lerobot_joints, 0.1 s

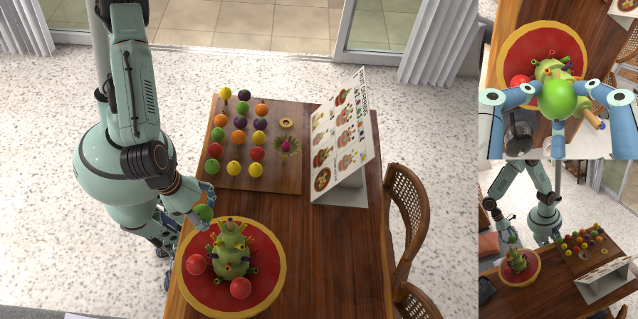R joints 94 14 110 36 61 -81, 75 -445 1099, 40 -4 -92, 77 -53 36, 44, tips 0 -31 146, 25 14 145, -26 15 146. Torso joints 291. Base. Camera -29 -1016 1997, 21 60 -77, 95 -32 1
{"j1.pos": 93.7, "j2.pos": 14.5, "j3.pos": 109.9, "j4.pos": 35.6, "j5.pos": 60.7, "j6.pos": -80.6, "grip.pos": 31, "thumb_x.pos": 0.0, "thumb_y.pos": -30.6, "thumb_z.pos": 146.0, "index_x.pos": 25.0, "index_y.pos": 14.0, "index_z.pos": 145.4, "middle_x.pos": -26.1, "middle_y.pos": 14.9, "middle_z.pos": 145.7, "t1.pos": 291.1, "forward.pos": 0.0, "left.pos": 0.0, "turn_left.pos": 0.0}

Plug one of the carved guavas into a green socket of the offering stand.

{"j1.pos": 99.1, "j2.pos": 25.6, "j3.pos": 98.8, "j4.pos": 37.7, "j5.pos": 67.5, "j6.pos": -88.2, "grip.pos": 20, "thumb_x.pos": 0.0, "thumb_y.pos": -15.7, "thumb_z.pos": 140.9, "index_x.pos": 6.2, "index_y.pos": 3.7, "index_z.pos": 137.4, "middle_x.pos": -7.0, "middle_y.pos": 3.9, "middle_z.pos": 137.5, "t1.pos": 291.1, "forward.pos": -0.1, "left.pos": 0.1, "turn_left.pos": 0.0}
